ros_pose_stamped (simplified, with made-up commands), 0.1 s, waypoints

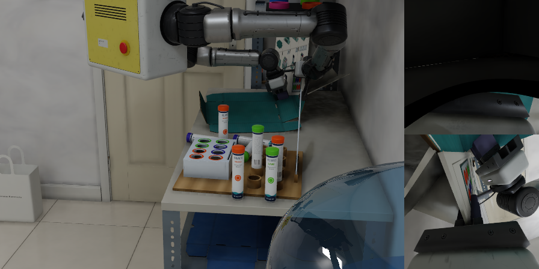R 602 -217 1041, 54 76 -36, -78 62 13, 3. L 602 -149 920, 24 -29 -93, -84 -54 -4, 0. Base. Camera -1097 -1389 1528, 67 66 -34, 70 -71 0
right_pose: {position: {x: 0.6017, y: -0.2167, z: 1.0407}, orientation: {x: -0.324, y: 0.758, z: 0.295, w: 0.484}}
right_gripper: {position: 0.0031}
left_pose: {position: {x: 0.6019, y: -0.1490, z: 0.9205}, orientation: {x: 0.861, y: -0.472, z: 0.176, w: 0.071}}
left_gripper: {position: 0.0000}
base: {forward: 0.0000, left: 0.0000, turn_left: 0.000}

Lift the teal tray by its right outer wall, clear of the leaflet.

right_pose: {position: {x: 0.6081, y: -0.2039, z: 1.0378}, orientation: {x: -0.318, y: 0.767, z: 0.286, w: 0.479}}
right_gripper: {position: 0.0000}
left_pose: {position: {x: 0.5859, y: -0.1659, z: 0.9150}, orientation: {x: 0.853, y: -0.485, z: 0.175, w: 0.082}}
left_gripper: {position: 0.0050}
base: {forward: 0.0000, left: 0.0000, turn_left: 0.001}
